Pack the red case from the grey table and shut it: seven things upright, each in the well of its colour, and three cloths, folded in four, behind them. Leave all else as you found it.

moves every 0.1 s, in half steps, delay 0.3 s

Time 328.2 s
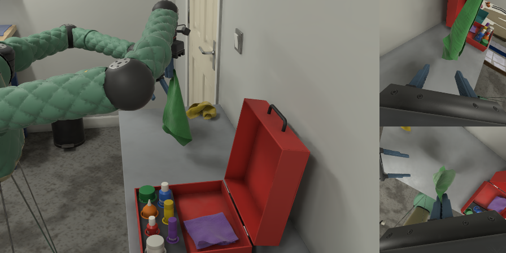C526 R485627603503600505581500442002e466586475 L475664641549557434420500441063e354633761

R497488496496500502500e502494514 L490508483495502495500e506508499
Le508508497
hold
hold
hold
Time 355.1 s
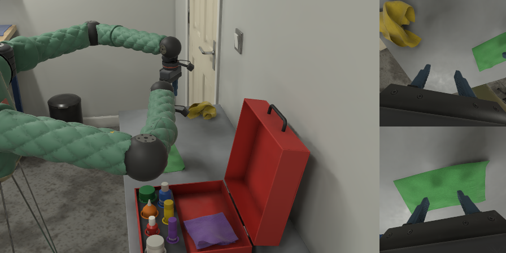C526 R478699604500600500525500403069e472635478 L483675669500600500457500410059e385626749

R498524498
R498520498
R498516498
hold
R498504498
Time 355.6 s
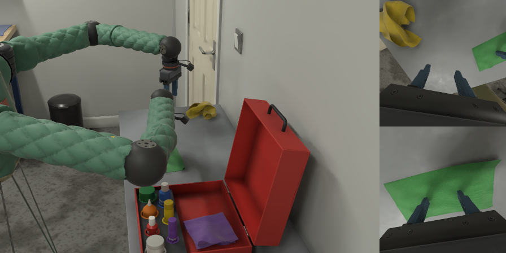C526 R478706604500600500526500403069e472639478 L483675669500600500457500410059e385626749

hold
hold
R498504498500500500493
hold
hold
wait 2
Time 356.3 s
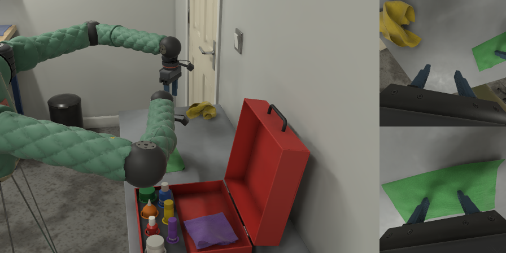C526 R478707604500600500526500403069e472640478 L483675669500600500457500410059e385626749

hold
R498504498500500500492
hold
hold
hold
R498502498500500500492
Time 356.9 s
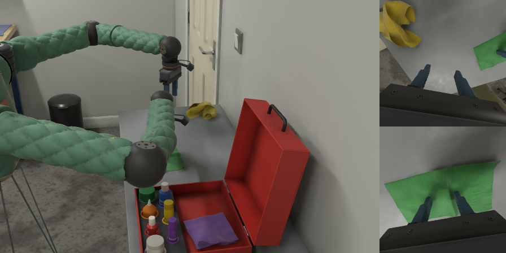C526 R478707604500600500526500403054e472640478 L483675669500600500457500410059e385626749

hold
hold
hold
R498502498500500500492
hold
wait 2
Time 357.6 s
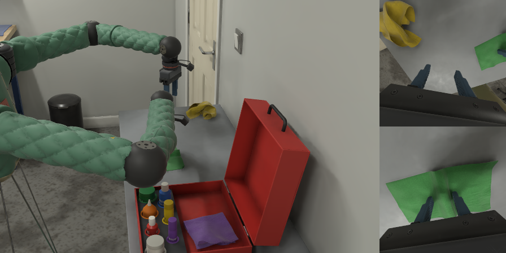C526 R478707604500600500526500403047e472640478 L483675669500600500457500410059e385626749

R498502498500500500492
hold
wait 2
R498502498500502500492
hold
R498500498500500500500
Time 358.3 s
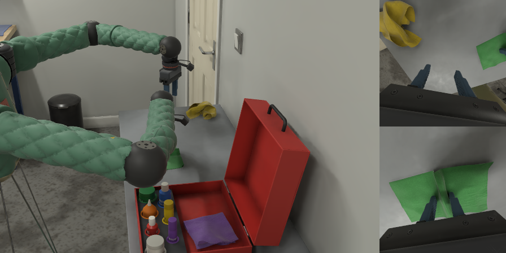C526 R478707604500600500526500403031e472640479 L483675669500600500457500410059e385626749

hold
R498500498500500500492
hold
hold
hold
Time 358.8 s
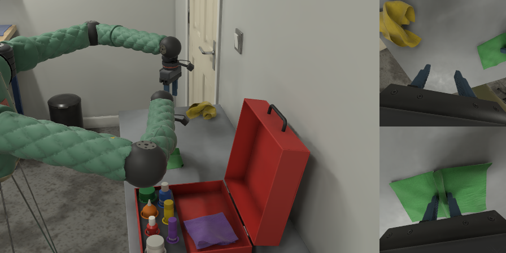C526 R478707604500600500525500403016e472640479 L483675669500600500457500410059e385626749

R498500498500500500493
hold
hold
hold
R498500498500500500495
hold
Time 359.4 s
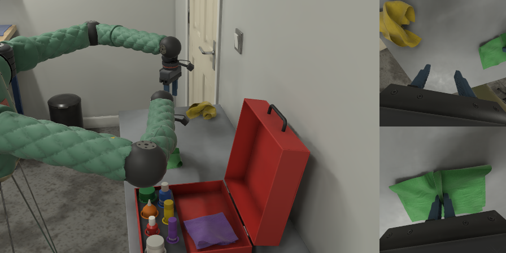C526 R478707604500600500525500403007e472640479 L483675669500600500457500410059e385626749

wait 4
R498496498
R498490498
R498482498
R498474498
R498464498
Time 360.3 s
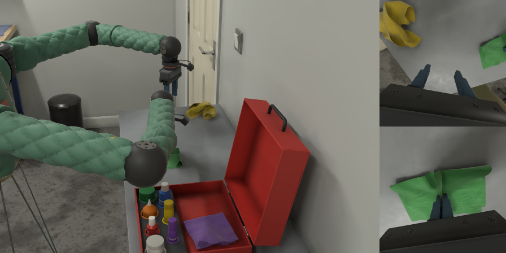C526 R478707604500600500525500403002e472640479 L483675669500600500457500410059e385626749

R498460498e503482506
R498458498e503480506
R498458498e503482506
R500458496
R503458494
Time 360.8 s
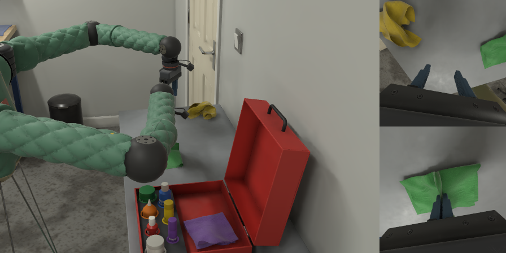C526 R478700604500600500525500403002e472636478 L483675669500600500457500410059e385626749

R505456493500502500500
R505454491500504500500
R507452489
R507452489500504500500
R509454489500504500500
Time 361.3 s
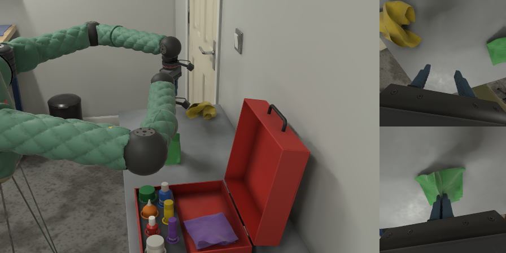C526 R479689603500600500524500403002e472630477 L483675669500600500457500410059e385626749

R509454489500504500500
R507462491
R505470493500502500500
R503480494
R501486494
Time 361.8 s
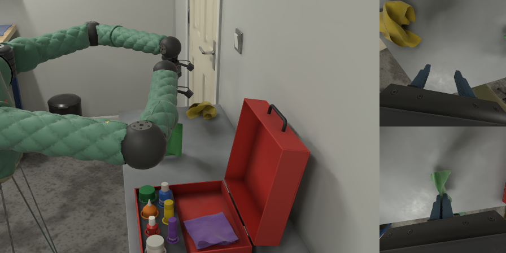C526 R482677601500600500521500402002e472624475 L483675669500600500457500410059e385626749

R499492496
hold
hold
hold
hold
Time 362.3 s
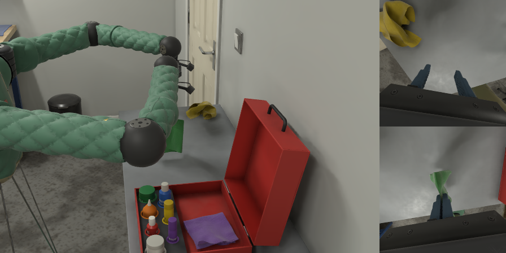C526 R482674600500600500521500402002e471622474 L483675669500600500457500410059e385626749

hold
hold
hold
hold
hold
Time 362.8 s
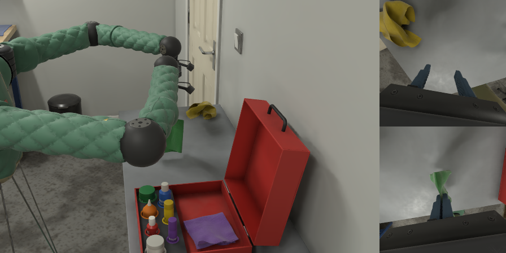C526 R482674600500600500521500402002e471622474 L483675669500600500457500410059e385626749

hold
R501496494
R503496490502502500500
R510496483
R515498476504500500500
R520498466504500500500
R525498457504502500500
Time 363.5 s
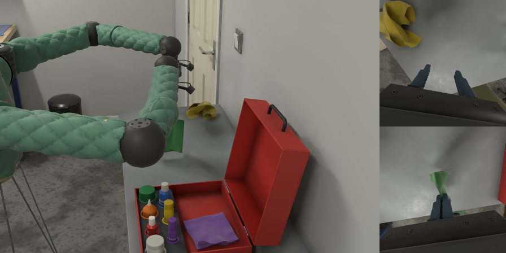C526 R483674599500600500520500402002e471622473 L483675669500600500457500410059e385626749

R530496449504502500500e487506460
R535496446506502501500e485508456
R537496444506502501500e483510454
R535500442506502501500e483512456
R535500442506502501500
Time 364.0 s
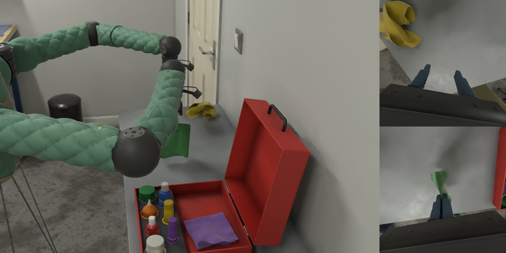C526 R489674590499600503519503402002e468623464 L483675669500600500457500410059e385626749

R534500440508502501500
R531500441508502501500
R527500443508502501500
R523500444508500501500
R521502446510500501500
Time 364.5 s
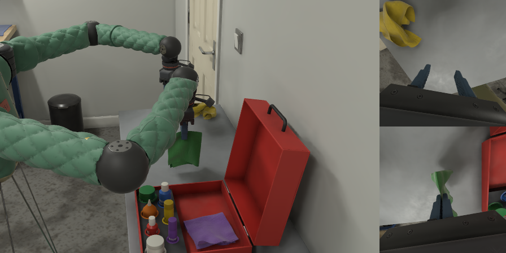C526 R499674575498600509517509402002e462625450 L483675669500600500457500410059e385626749

R519504444510500501500
R517504446510500501500
R517504446510500501500
R517506444512500501500
R515506443512500503500e474512467
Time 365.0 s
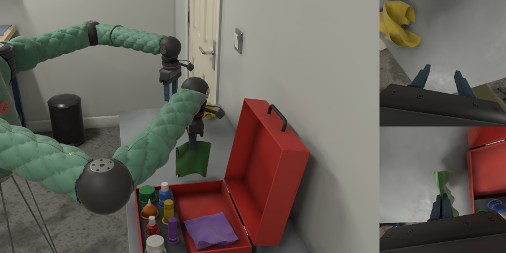C526 R505675561497598517517517403002e454628436 L483675669500600500457500410059e385626749

R515506443512500503500
R512508449512500501500
R510512455512500501500
R509510457512502501500
R507512459514502502500
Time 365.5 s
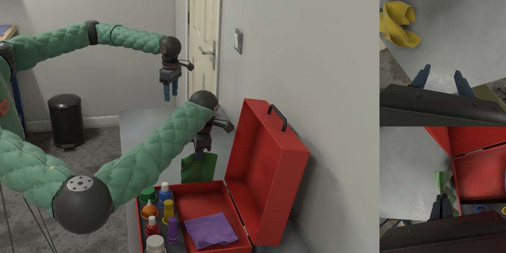C526 R510677546495596527516527405002e445631424 L483675669500600500457500410059e385625749

R507514461514500502500
R507516461514500502500
R505516462514500502500
R505516462514500502500
R504516464514500504500
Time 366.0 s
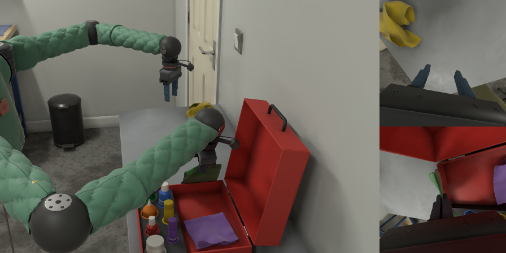C526 R513681535494592538515539409002e437635415 L483675668500600500457500410059e385625749

R504518464514500504500
R504520466514500502500
R502520470512500501500
R502518470512500501500
R504518470512500501500e491510493
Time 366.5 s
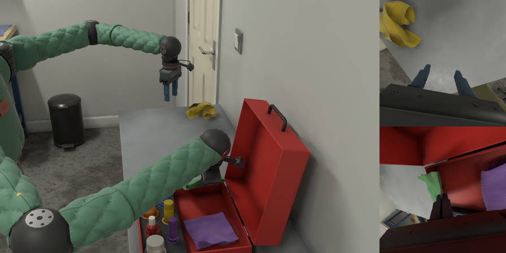C526 R515687525491587549514550415002e429639409 L483675668500600500457500410059e385625749

R503516472510500501500
R503514476508500501500
R502508486506500501500
R499506492504500500500
hold
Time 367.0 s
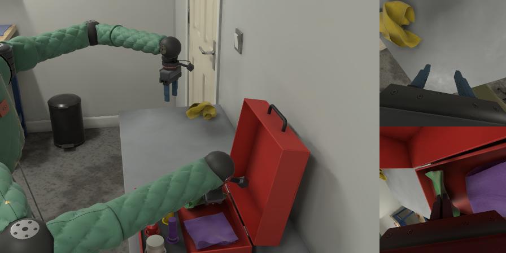C526 R516692517490581558514559420002e423642404 L483675668500600500457500410059e385626749

hold
hold
hold
hold
R498496504
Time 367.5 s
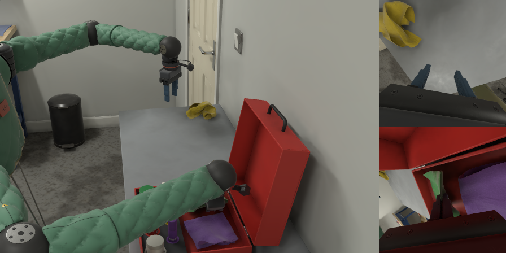C526 R516694515490579561513562422002e422643403 L483675668500600500457500410059e385626749

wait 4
R498498500502500500500
R498500496
R499502490504500500500
R500504484506500501500
R500508480510500501500
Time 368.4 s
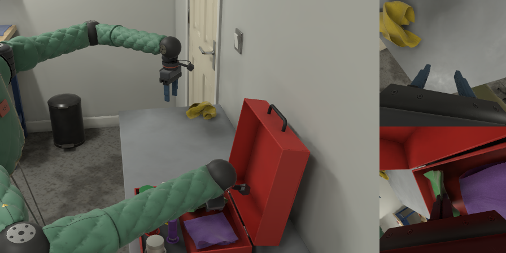C526 R516694515490579561513562423002e422643403 L483675668500600500457500410059e385626749

R499512478510500501500
R499512478512500501500
R501508478512500501500
R500506482512500503500
R500504484510500503500
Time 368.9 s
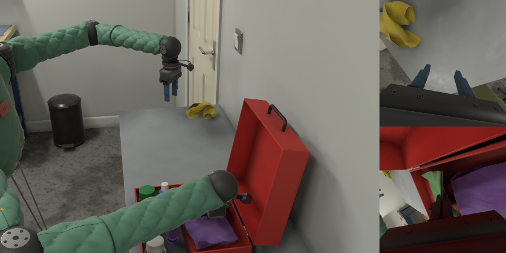C526 R517697511489575566513567427002e419645401 L483675668500600500457500410059e385626749

R497504490508500501500
R497502494
R498498498502500500500
L498498502
hold
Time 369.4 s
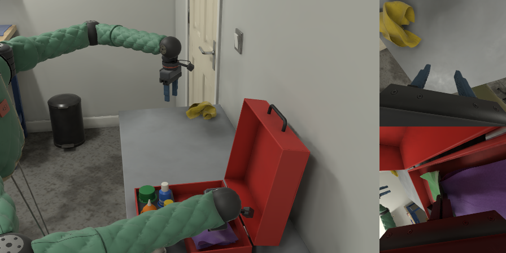C526 R517700506487568573511574433002e416647400 L483675668500600500457500410059e385626749

hold
R498492500500500500512
R498486498500500500520
R499480492
R500474486
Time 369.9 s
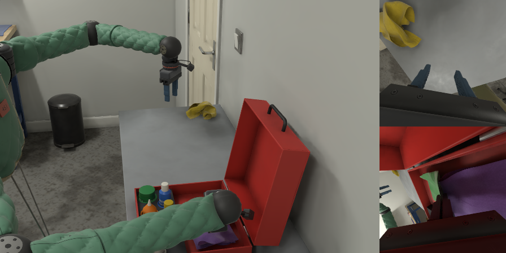C526 R517700505487567573511574434002e416647400 L483675668500600500457500410059e385626749

R500468480
R501464478
R500462482496500500500
R497464492490500497504
R493464505482500496500e517480508
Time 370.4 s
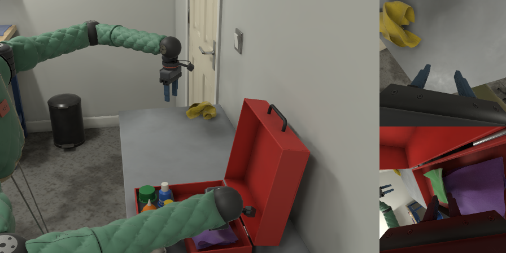C526 R518694501487567573511574434022e415646399 L483675668500600500457500410059e385626749

R490460517474500495508e527472513
R485456524470500494500e532474518
R482458528466500494504
R484456528466500494500
R484458528468500496503
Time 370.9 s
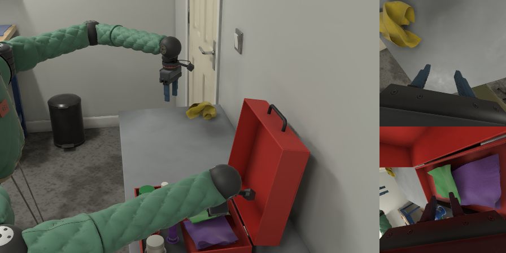C526 R517685502489577563513564424030e415640398 L483675668500600500457500410059e385626749

R485460526468500494500
R487462523470500494500
R489466521476500495500
R490472515482500498500
R493482511488500499500
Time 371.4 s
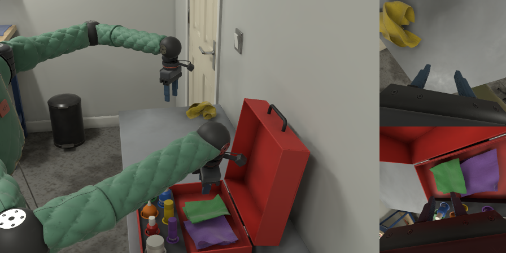C526 R513675508494592538516538409037e422633402 L483675668500600500457500410059e385626749

R495488505492500499503
hold
hold
hold
R498496502
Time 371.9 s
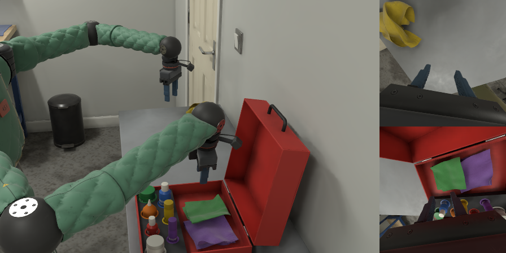C526 R512670511496597526516526405037e427630406 L483675668500600500457500410059e385626749

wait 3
R495496507498498498500 L500498504500498500500
R490496517499496494500 L501498506500496500500
R484494532497494490500 L504500513500494500500
R481494544497492488500 L508502517500492500500
R477492560496488481500e527494523 L511504524500488500500
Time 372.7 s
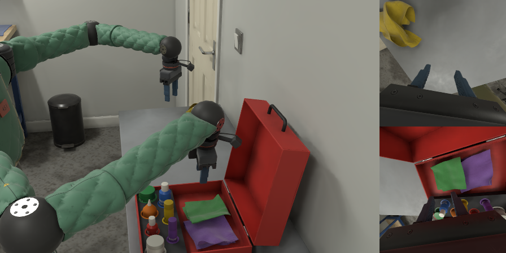C526 R511670512496597525517525405040e427630406 L484675669500600500458500409059e385626749

R471492571495486477500e529496528 L515504528500486498500e508502499
R466490576493484477500e535498530 L516504530500484498500
R466490576495484477500 L516500530500484500500e509500495
R466496576495484477500e538508537 L515510528500484500500e513506494
R471490575497484475500e538508539 L517502526500484498500
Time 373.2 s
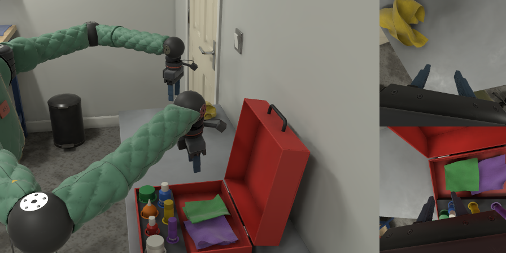C526 R506669526509597522530518406040e431629409 L487676674500600500467500406059e385627749

R467500575499484476500 L515510526500484500500
R469496573503484476500 L517508526500484500500
R467502573505484478500 L515512524500484500500
R465504572507484477500 L515512524500484500496
R465506572511484477500 L515514522500486500500
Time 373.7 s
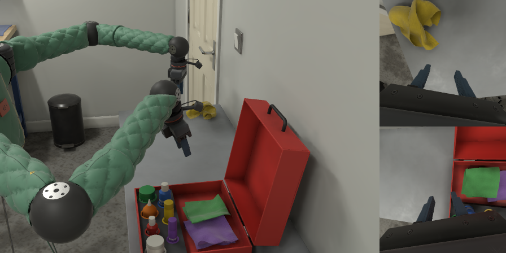C526 R498668546527594521546507411040e438629416 L492679682500600500481500402059e384626749

R465508570513482477503 L516516520500486498493
R465512568515482478500e517528524 L516518520500484498500
R463514568517482480500e515532522 L514520520502484500497
R463514568519482480500e513538522 L514520518502484500500
R461514568519480478500e512542520 L516520518500484500500
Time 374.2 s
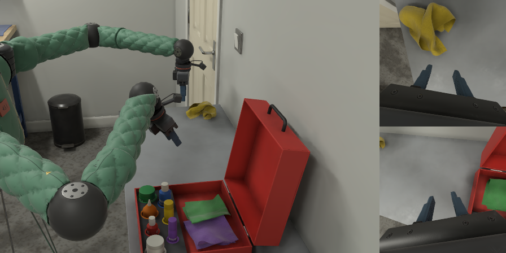C526 R490670566542585533560502420040e444633423 L497684688500600500495500400052e385628749

R462514566519480478500 L516518518500484498500
R464514564519482480500 L514520518500486498496
R465512558518484482500 L512520516500488500500
R472508545514488486500 L511520511500490500500
R480506534511492489500 L505520505
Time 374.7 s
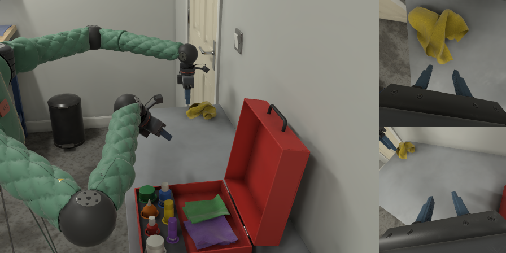C526 R480675584549569554573501432043e447642428 L501690693500600500510500401045e386631748

R483504524509494493500 L502522502500496500500
R486504518507494495500 L502524502
R488502515505496495500 L500528500
R488504515504498497500 L500530498e515514490
R488504515504498497500 L500532498e515514490
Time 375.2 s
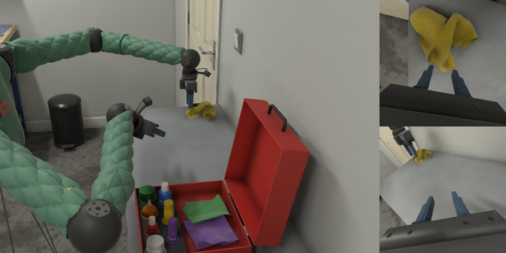C526 R475678595550557565579500438043e449652434 L503697696500600500517500401045e387633747

R490502513504498497500 L500522498e513508492
R493500509 L498518498e513510492
R496498503502498500500 Le513508492
L498500498
hold
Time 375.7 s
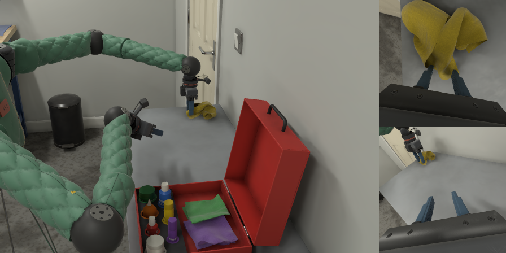C526 R472679599551553568580500440043e450657436 L504705696500600500517500401045e388636747

hold
hold
R498498498
R499500494
hold
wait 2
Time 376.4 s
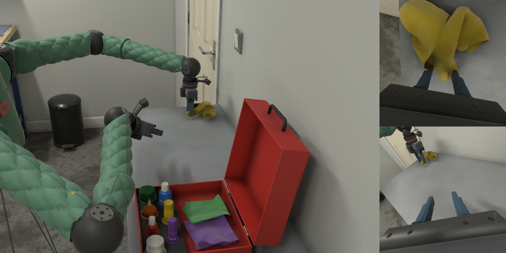C526 R472679599550553568581500441043e450657436 L504706696500600500517500401045e388636747

L498498498500500500481
L498500498500500500465
L498500498
L498500498502500498490
L498498498502500498490
L498498498500500500494
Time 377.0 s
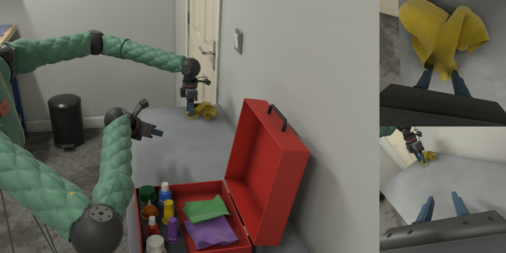C526 R472679599550553568581500441043e449657436 L504706696500600499517500401042e388636747

L498496500500500500468
L498496498500500500500
L498496498
hold
hold
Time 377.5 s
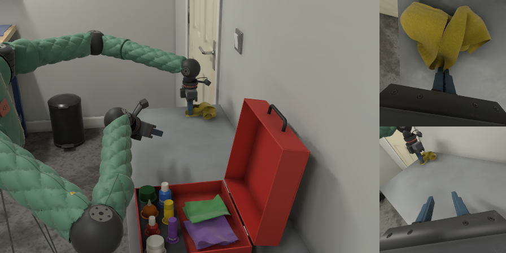C526 R472679599550553568581500441043e449657436 L504707696500600500517500401002e388637747

L498492498
L497486496
L497476492
L495466487
L494454485
L492444483
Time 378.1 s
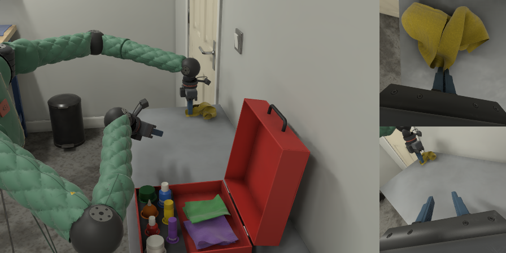C526 R472679599550553568581500441043e449657436 L503705696500600500517500401002e388636747

L492436483
L492434479
L493436477500498500500e519478490
L491438473500496500500
L490436465500494500500
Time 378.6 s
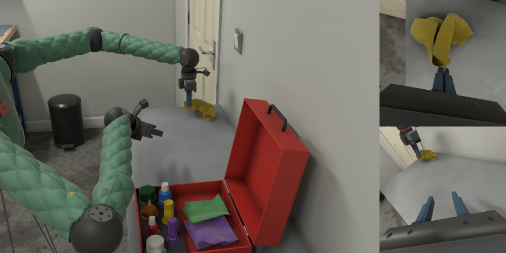C526 R472679599550553568581500441043e449657436 L502692692500600500517500401002e388633747

L487436458500492500500
L486436452500488502500
L486434446500486500500
L487436444500486500500e528476481
L485434444500486500500
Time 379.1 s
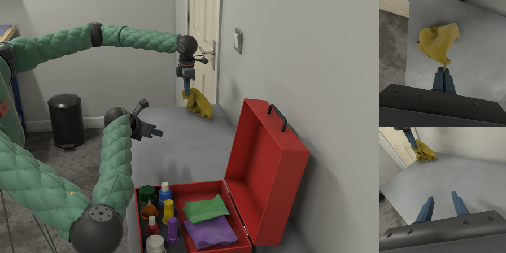C526 R472679599550553568581500441043e449657436 L500676684500600500522500402002e389627747

L485434444500484500500
L486438446500484500500
L487436444500486500500
L487436444500486502500
L485436444500486502500e533470474
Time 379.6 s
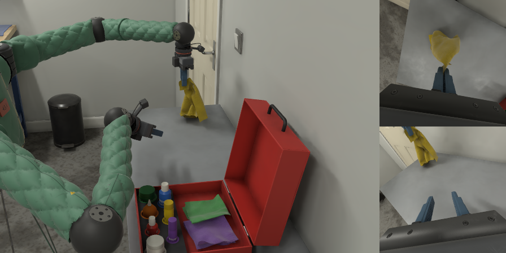C526 R472679599550553568581500441043e449657436 L496660670500600500535500406002e394620744

L485438444500484500500
L485442442500484500500
L487444442500484500500
L486450446500484500500
L487452444500482500500
